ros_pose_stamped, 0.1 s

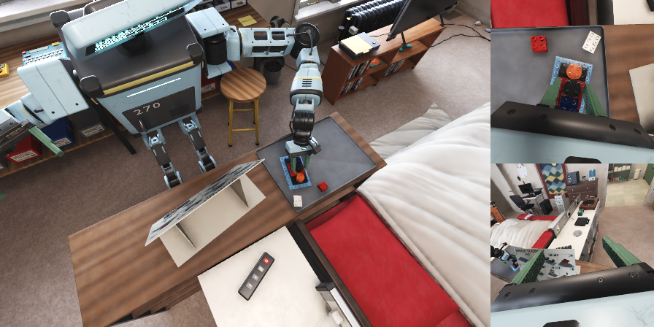R 387 -299 490, 86 39 -34, 42 -91 2, 110. L 502 389 76, 40 -12 -91, -29 -96 0, 43. Base. Camera 775 -24 896, -42 24 -87, 48 88 1
right_pose: {position: {x: 0.3872, y: -0.2990, z: 0.4897}, orientation: {x: -0.799, y: -0.183, z: -0.562, w: 0.114}}
right_gripper: {position: 0.1100}
left_pose: {position: {x: 0.5016, y: 0.3892, z: 0.0757}, orientation: {x: 0.966, y: -0.144, z: 0.211, w: 0.033}}
left_gripper: {position: 0.0428}
base: {forward: 0.0000, left: 0.0000, turn_left: 0.000}

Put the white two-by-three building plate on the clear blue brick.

right_pose: {position: {x: 0.3872, y: -0.2990, z: 0.4894}, orientation: {x: -0.799, y: -0.183, z: -0.562, w: 0.114}}
left_pose: {position: {x: 0.5018, y: 0.3882, z: 0.0857}, orientation: {x: 0.966, y: -0.144, z: 0.211, w: 0.033}}
base: {forward: 0.0000, left: -0.0001, turn_left: 0.000}
